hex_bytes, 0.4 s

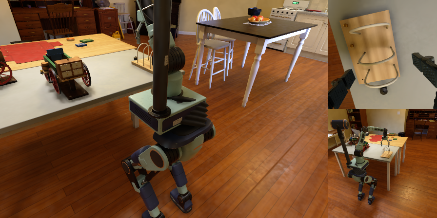R -101 324 1319, 1 100 -4, -69 -2 -72, 122. Base. Camera 1320, 2 54 84, 100 -3 0

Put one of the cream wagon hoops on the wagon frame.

82B76184781A8158891D9800800800
